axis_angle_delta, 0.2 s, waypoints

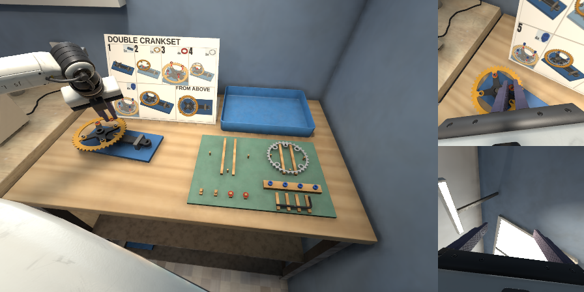R 385 -15 1883, 63 71 32, 44 2 -90, 128. L 467 564 952, 29 37 -88, 79 -61 0, 15. Base. Head 22 48. Camera 143 30 1359, 62 26 -74, 38 -92 0

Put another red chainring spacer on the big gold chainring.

right position: 0.0 0.0 0.0
left position: 0.0 -0.1 -0.1; gripper: 0.9
base: 0.0 0.0 0.0
